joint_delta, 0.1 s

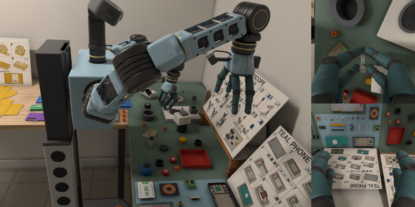R joints 159 43 -140 73 -50 110 105, 442 -358 1227, 0 0 -100, 0 100 0, 112, tips 19 -66 131, 19 66 131, -19 66 131, -19 -66 131. L joints 101 56 -102 121 -78 85 81, 377 179 919, -13 -5 -99, 94 31 -14, 3, tips 19 9 131, 19 -10 131, -19 -13 133, -19 13 133. Torso joints 648. Base. Camera 116 -973 1530, 16 88 -46, 99 -14 7

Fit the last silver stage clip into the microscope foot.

R500500500501500500500500 L511490469430502506664501i500500500m500515494r500486494 B500500500
